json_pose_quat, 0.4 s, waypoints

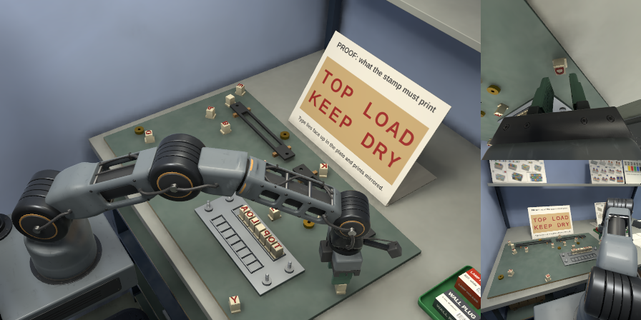R 539 -374 82, 0 1 -100, -49 -87 -1, 30. Base. Camera -12 -851 1070, 39 62 -69, 84 -54 0
{"arm": {"position": [0.539, -0.374, 0.082], "rotation": [0.006, -0.968, 0.251, -0.001], "gripper": 0.030}, "base": [0.000, 0.000, 0.000]}

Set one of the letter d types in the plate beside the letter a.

{"arm": {"position": [0.538, -0.373, 0.043], "rotation": [0.005, -0.968, 0.250, -0.002]}}
